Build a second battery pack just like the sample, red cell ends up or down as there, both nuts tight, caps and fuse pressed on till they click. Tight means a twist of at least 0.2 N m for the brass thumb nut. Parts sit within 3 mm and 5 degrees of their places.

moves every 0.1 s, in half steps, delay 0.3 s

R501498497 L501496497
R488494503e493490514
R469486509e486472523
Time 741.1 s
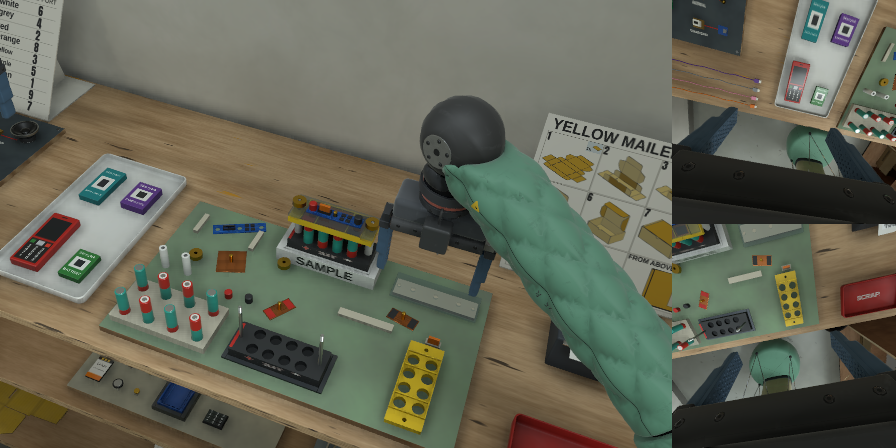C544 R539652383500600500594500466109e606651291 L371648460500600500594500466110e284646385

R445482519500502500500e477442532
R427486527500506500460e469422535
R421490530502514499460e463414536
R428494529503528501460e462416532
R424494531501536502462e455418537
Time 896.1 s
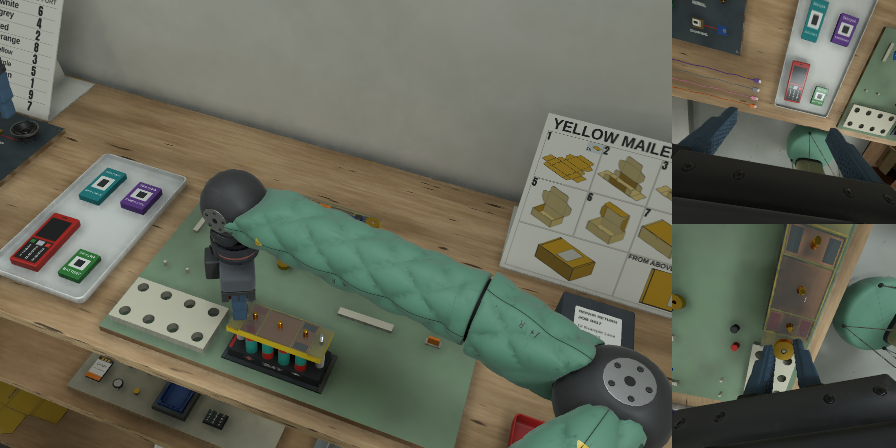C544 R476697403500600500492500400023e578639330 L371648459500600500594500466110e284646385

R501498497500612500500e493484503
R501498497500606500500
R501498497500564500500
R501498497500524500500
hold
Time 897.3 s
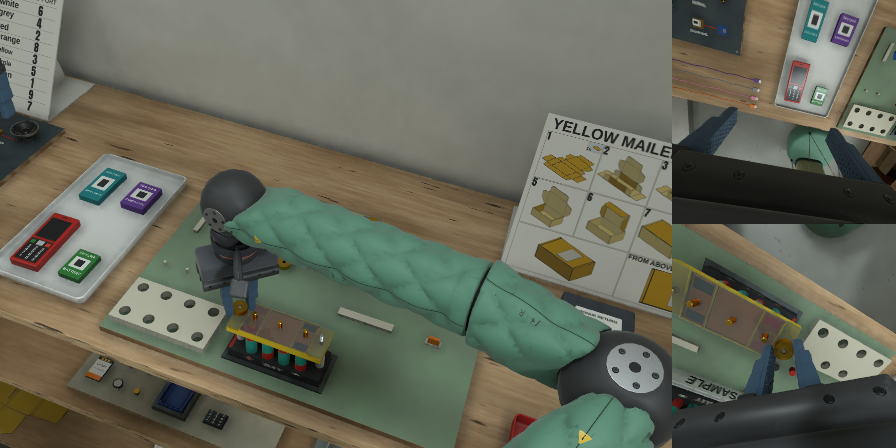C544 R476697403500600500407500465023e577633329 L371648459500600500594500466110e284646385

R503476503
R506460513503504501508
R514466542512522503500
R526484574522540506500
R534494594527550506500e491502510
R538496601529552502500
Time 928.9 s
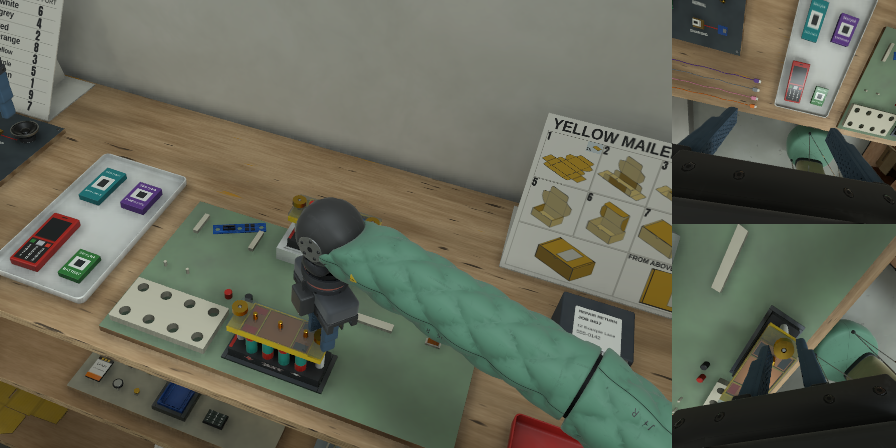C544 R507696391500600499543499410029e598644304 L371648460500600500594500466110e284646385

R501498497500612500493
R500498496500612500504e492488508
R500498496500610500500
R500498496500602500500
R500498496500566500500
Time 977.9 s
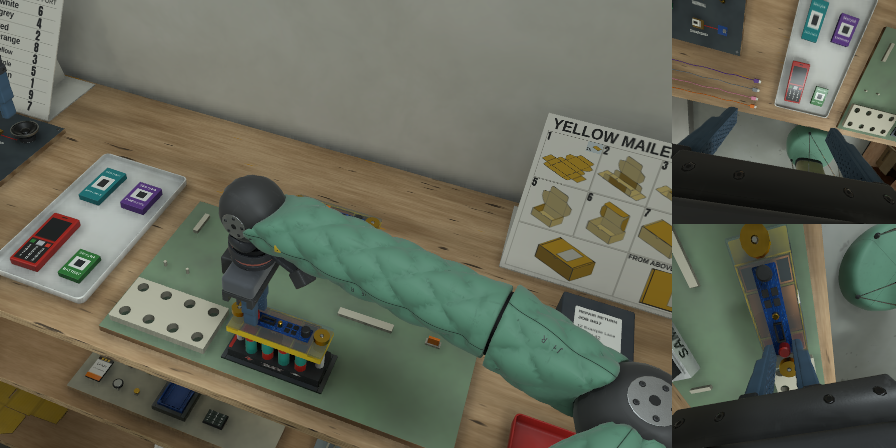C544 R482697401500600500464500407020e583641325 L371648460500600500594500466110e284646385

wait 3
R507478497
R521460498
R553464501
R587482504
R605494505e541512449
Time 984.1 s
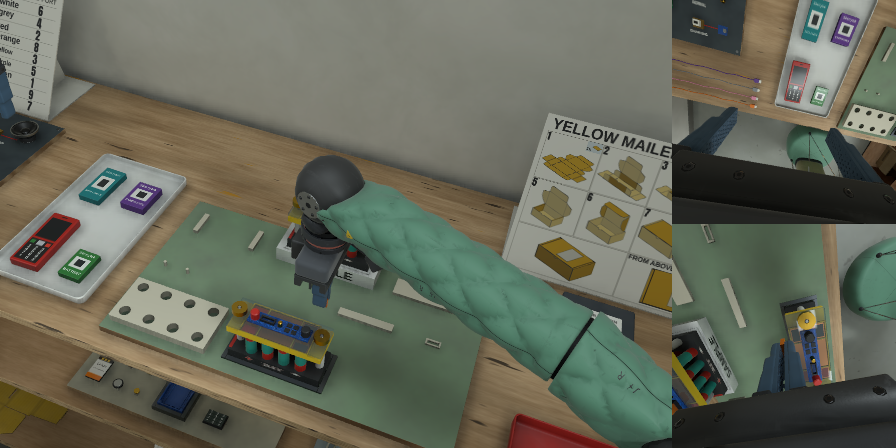C544 R504687401501600500463500407003e594638309 L371648460500600500594500466110e284646385

R469518494
R489512496
R498502496
hold
hold
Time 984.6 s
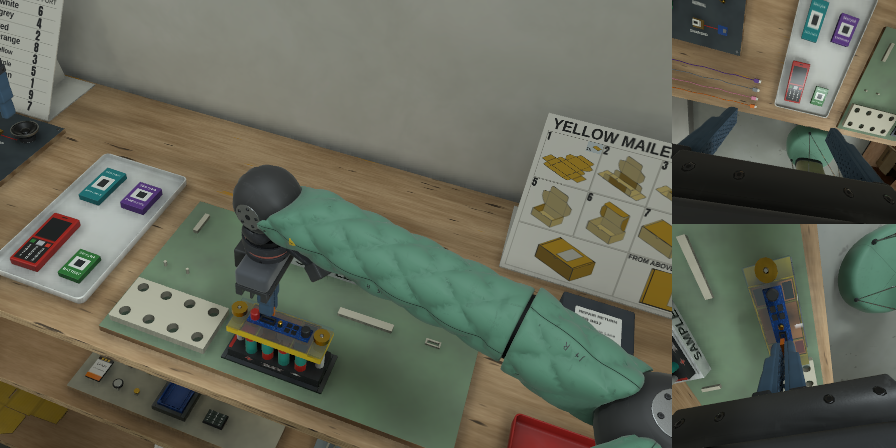C544 R487691399500600500464500407003e586638320 L371648460500600500594500465110e284646385

R502504499
R502510499
R502512499
R501510497
R501508497
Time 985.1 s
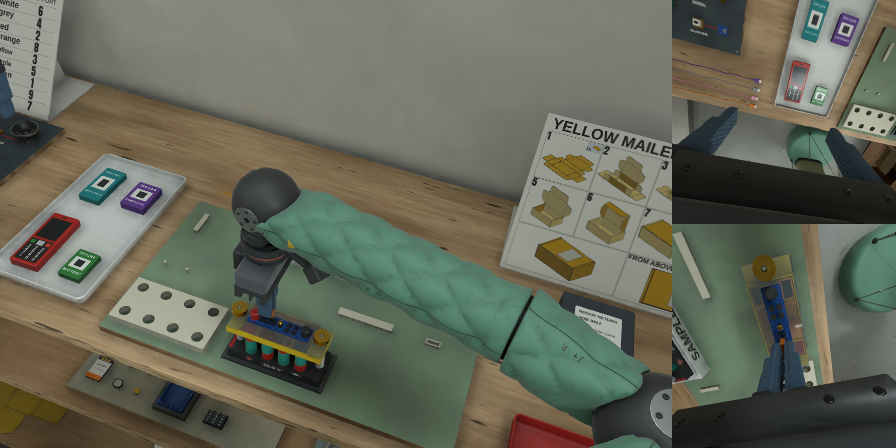C544 R487692399500600500464500407003e586639321 L371648459500600500594500466110e284646385

R501506497
R501506497
R501506497
hold
hold
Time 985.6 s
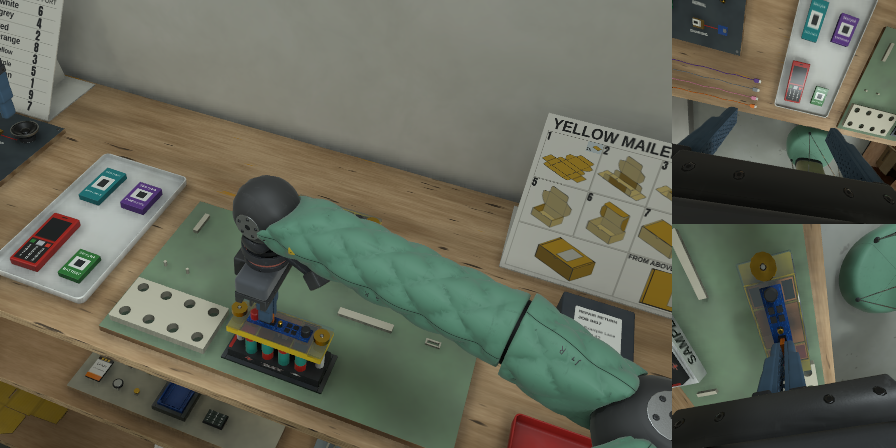C544 R487695399500600500464500407003e586641321 L371648459500600500594500466110e284646385

R501500497500500500514
R501498497
hold
hold
hold
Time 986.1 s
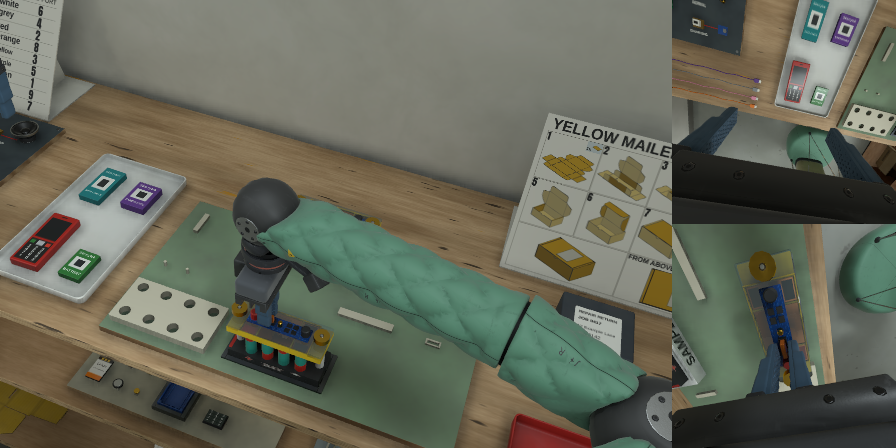C544 R487696399500600500464500407017e586641321 L371648460500600500594500466110e284646385

hold
R501476497
R503450497e491478504
R508424494e494466496
R518410490500500500540e500468489
R540414482500500500540e514474472
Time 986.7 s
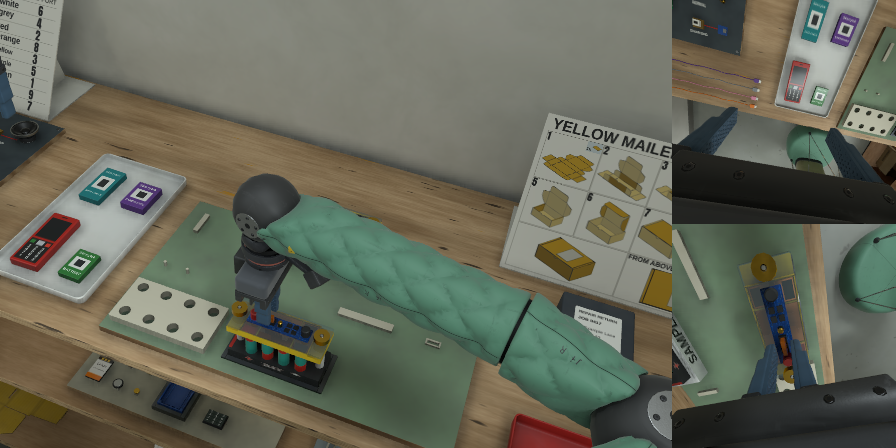C544 R487693399500600500464500407017e586640321 L371648460500600500594500466110e284646385

R563424475500500500540e527480456
R580446469500500500529e535494445
R582466469e537506445
R569482472e529510457
R544488481
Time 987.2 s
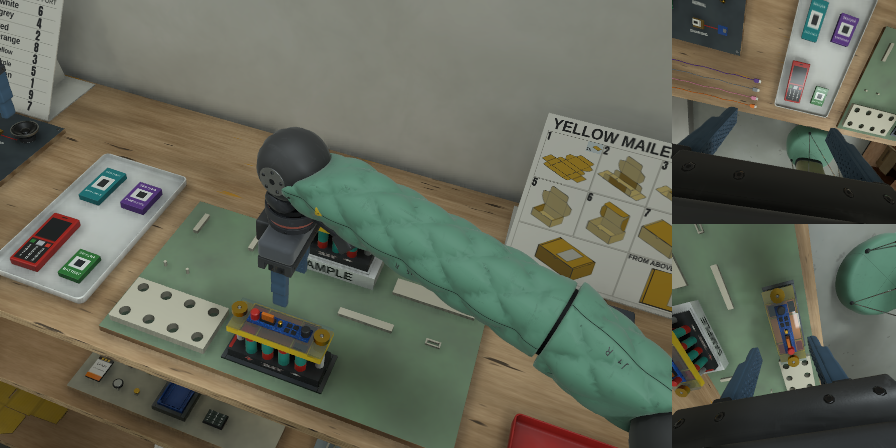C544 R497672395500600500463500407057e590631313 L371648459500600500594500466110e284646385

R524492490
hold
hold
hold
hold
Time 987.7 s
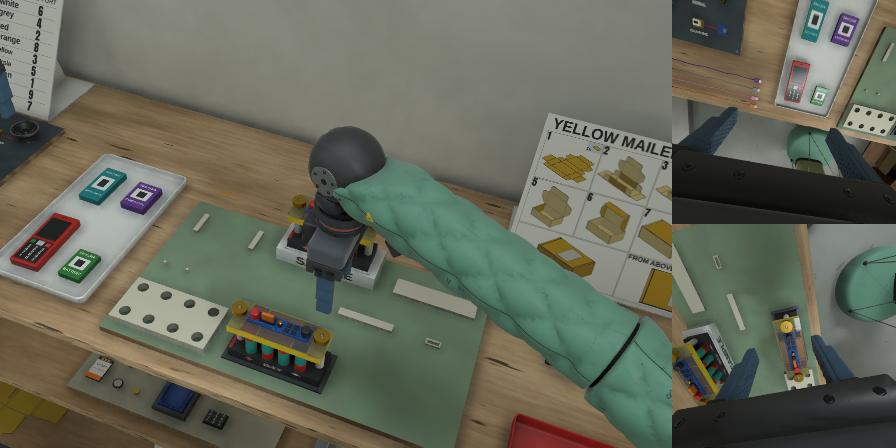C544 R510669390500600500464500407065e597632301 L371648459500600500594500466110e284646385

hold
hold
hold
hold
hold
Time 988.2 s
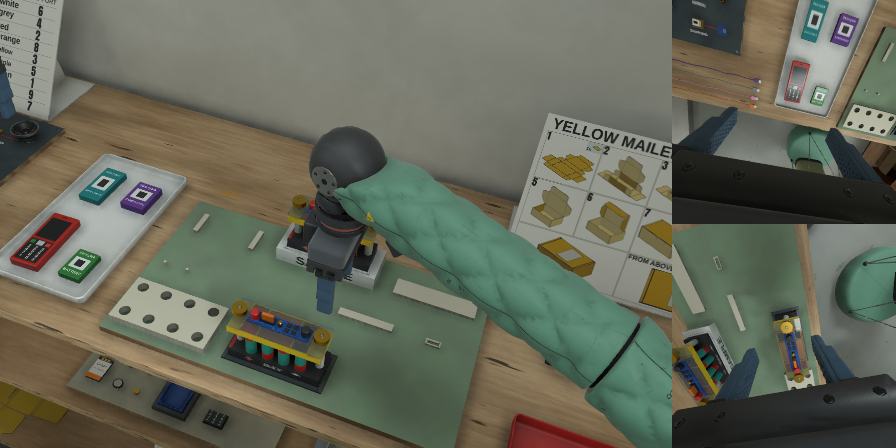C544 R510669390500600500464500407065e597632300 L371648459500600500594500465110e284646385

hold
hold
hold
hold
hold
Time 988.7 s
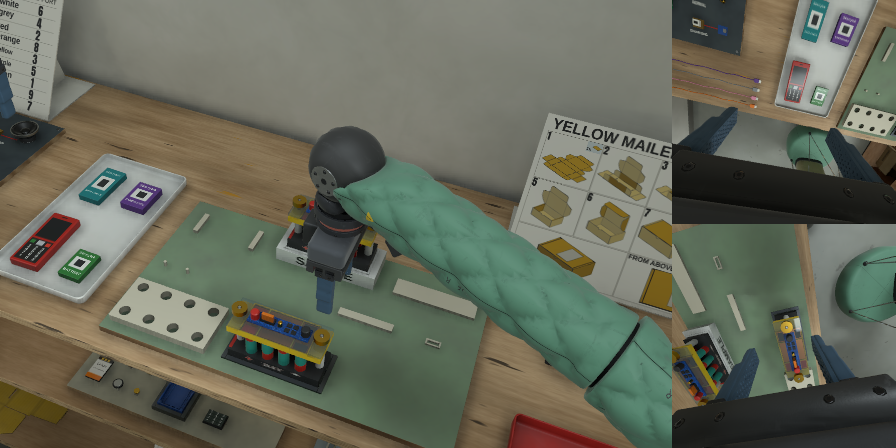C544 R510669391500600500464500407065e597632301 L371648459500600500594500466110e284646385

done
